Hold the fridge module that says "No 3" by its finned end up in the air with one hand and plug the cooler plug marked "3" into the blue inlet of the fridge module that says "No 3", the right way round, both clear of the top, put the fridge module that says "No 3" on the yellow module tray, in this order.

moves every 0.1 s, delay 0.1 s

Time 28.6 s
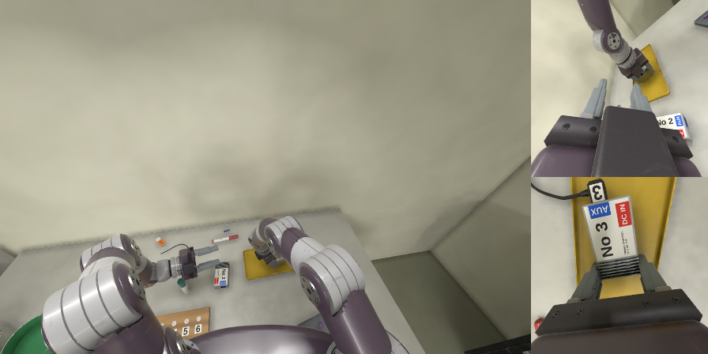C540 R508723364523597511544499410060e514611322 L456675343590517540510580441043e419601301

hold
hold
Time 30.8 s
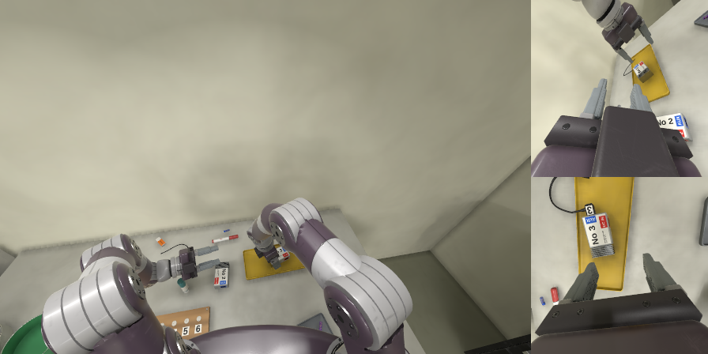C540 R509694351523597510545499411076e516582311 L456675343590517540510580441043e419601301

hold
hold
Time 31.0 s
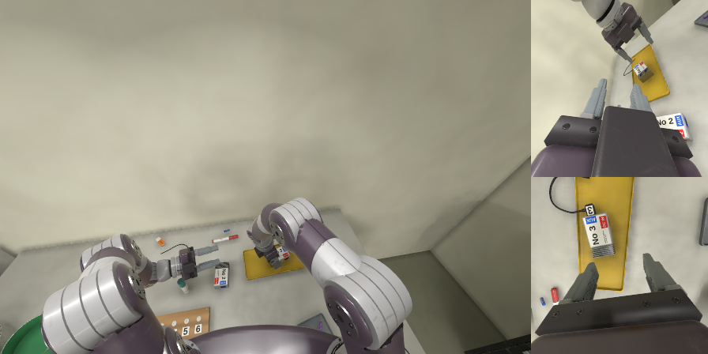C540 R509694351523597510545499411076e516582311 L456675343590517540510580441043e419601301

hold
hold
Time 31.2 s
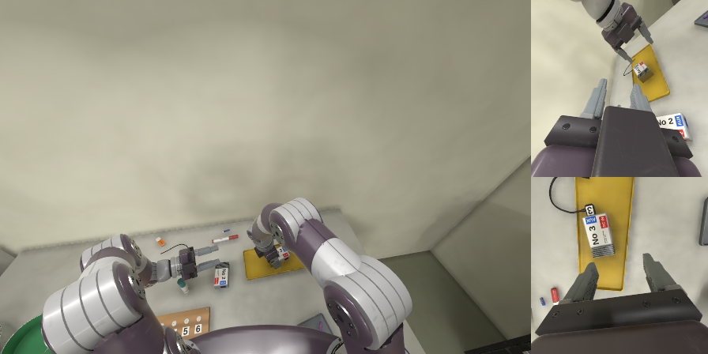C540 R509694351523597510545499411076e516582311 L456675343590517540510580441043e419601301

hold
hold
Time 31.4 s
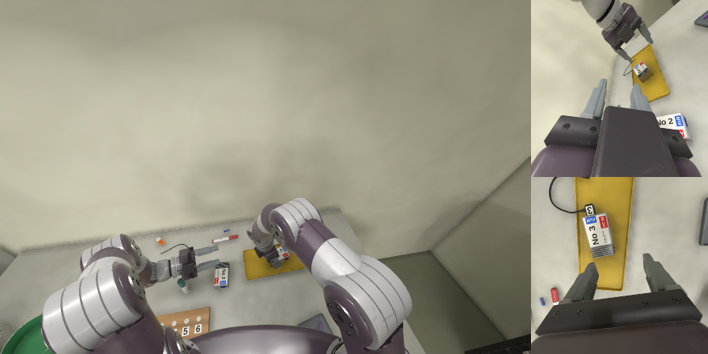C540 R509694351523597510545499411076e516582311 L456675343590517540510580441043e419601301

hold
hold
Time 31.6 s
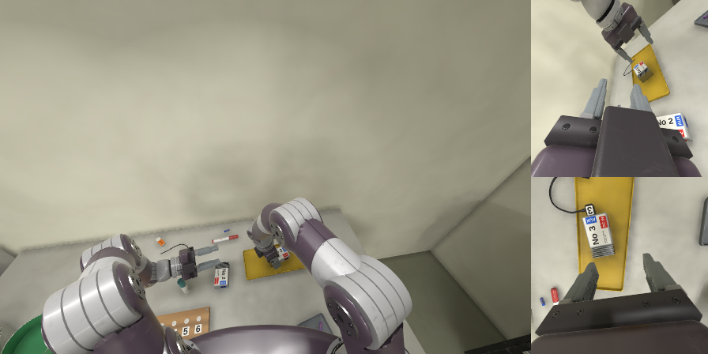C540 R509694351523597510545499411076e516582311 L456675343590517540510580441043e419601301

done
